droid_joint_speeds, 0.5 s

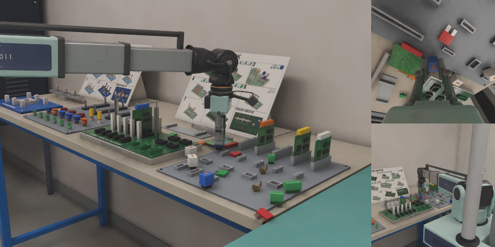R joints 22 86 139 155 0 -87 35, 745 -285 39, -1 0 -100, -84 -54 1, 21. Torso joints 679. Base. Camera -149 -1077 390, 67 70 -25, 73 -69 0

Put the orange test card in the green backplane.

[0.03, -0.01, -0.029, -0.029, -0.07, 0.04, 0.98, 1.00, 0.000, 0.000, 0.000, 0.000]
